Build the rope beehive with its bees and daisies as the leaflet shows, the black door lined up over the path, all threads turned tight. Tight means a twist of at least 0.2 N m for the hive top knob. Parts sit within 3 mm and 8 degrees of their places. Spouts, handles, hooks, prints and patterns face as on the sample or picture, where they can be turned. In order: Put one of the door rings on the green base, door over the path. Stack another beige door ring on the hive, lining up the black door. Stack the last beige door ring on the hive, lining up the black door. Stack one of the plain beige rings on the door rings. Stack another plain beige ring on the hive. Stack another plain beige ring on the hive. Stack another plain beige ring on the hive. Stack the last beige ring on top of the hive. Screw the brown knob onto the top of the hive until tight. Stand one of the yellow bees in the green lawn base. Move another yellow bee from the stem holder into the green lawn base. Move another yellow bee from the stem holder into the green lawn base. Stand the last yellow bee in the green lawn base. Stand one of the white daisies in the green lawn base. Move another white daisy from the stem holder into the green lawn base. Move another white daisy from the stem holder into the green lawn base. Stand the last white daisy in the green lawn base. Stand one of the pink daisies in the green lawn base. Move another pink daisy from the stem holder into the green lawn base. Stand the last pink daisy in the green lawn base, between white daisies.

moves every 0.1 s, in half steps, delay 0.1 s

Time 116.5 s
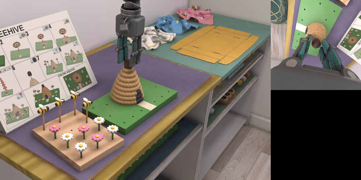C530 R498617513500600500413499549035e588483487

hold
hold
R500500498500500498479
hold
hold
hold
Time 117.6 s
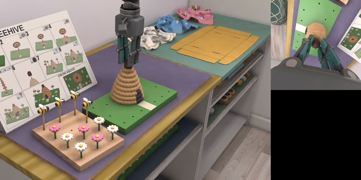C530 R498617513500600500420500561026e586483483

R502508498500532500500
R504508498500524500500
R502508498500512500500
hold
hold
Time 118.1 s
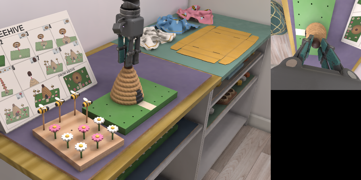C530 R498617513500600500434500575026e585483480

R502508498500514500500
R504508498500526500500
R504508498500532500500
R504508498500532500500
R502508498500532500500
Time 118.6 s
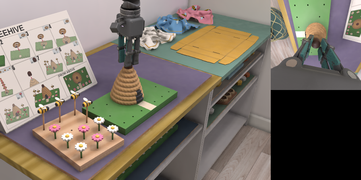C530 R498617513500600500449500586026e583483475

R502508498500530500500
R502508498500518498500
hold
R504508498500502500500
hold
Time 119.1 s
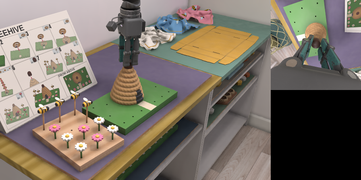C530 R498617513499600500464500593026e581483471

hold
R504508498500514498500
R504508498500526498500e489504483
R502508498500532498500e488506479
R504508498500532498500e486506475
R504508498500532498500e486506473
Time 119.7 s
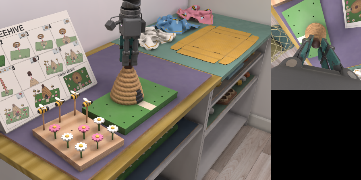C530 R498617513499600500481500598026e580483467

R504508498500530498500e486506475
R504508498500520498500e489506485
hold
hold
R504508498500514498500
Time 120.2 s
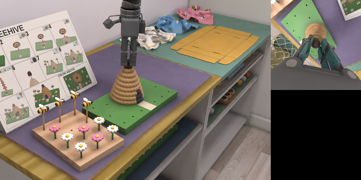C530 R498617513499600500498500600026e578484464

R504508498500526498500
R504508498500530498500
R504508498500532498500
R504508498500532498500
R504508498500530498500
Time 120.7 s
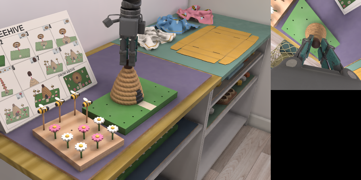C530 R498617513499600500521500598026e575485457

R504508498500520498500
hold
hold
R504508498500502498510
R504508498500502498509
